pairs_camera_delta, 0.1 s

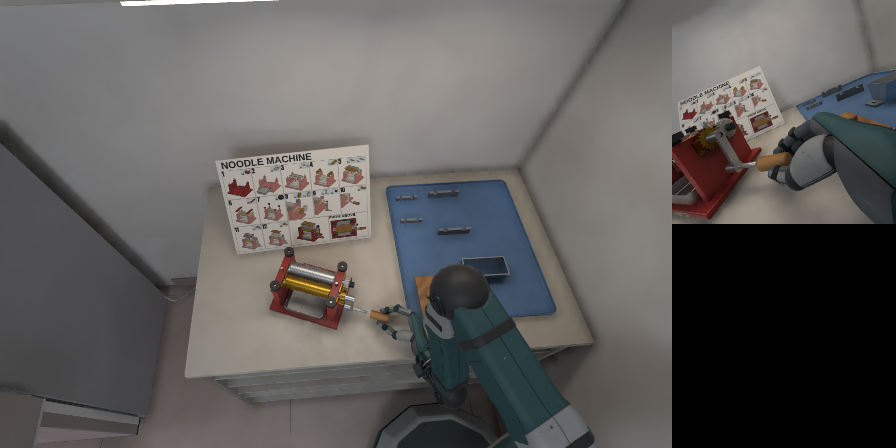R 128 255 989, -85 -14 51, 37 -85 38, 12, tips 16 34 124, 23 62 126, 7 59 124. Base. Camera 1012, 0 -53 -85

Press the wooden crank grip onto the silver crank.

position x=+0 y=+0 z=+1 rotation rx=+7.0 ry=-1.2 rz=+0.2 grip=-12 thumb thumb_x=+4 thumb_y=+22 thumb_z=-8 index index_x=-2 index_y=-15 index_z=-5 middle middle_x=-1 middle_y=-7 middle_z=-3 | base forward=+0 left=+0 turn_left=+0.0
